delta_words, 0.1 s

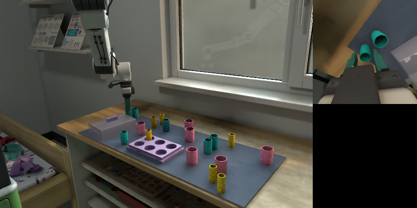R -191 482 1458, 0 100 0, 15 0 -99, 49. Base. Camera 549, -2 31 95, 100 5 0

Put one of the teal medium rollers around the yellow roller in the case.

R left 1 down 6 tipaway 0 close 16 B500500500
